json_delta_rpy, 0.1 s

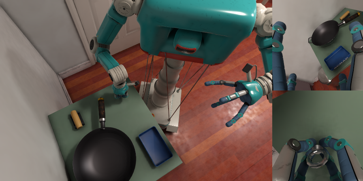R 289 -269 34, 2 0 -100, 91 -42 2, 13, tips 0 -13 123, 13 0 123, 0 14 123, -14 0 123. L 395 110 370, 46 -82 -34, -84 -52 13, 126, tips 0 73 123, 73 0 123, 0 -73 123, -73 0 123. Camera 643 -123 881, -42 -7 -90, -20 98 1

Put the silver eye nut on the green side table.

{"right": {"position": {"x": -0.1, "y": 0.7, "z": -6.2}, "rotation": {"roll": 0.0, "pitch": 0.4, "yaw": 0.0}, "grip": 0.00}}
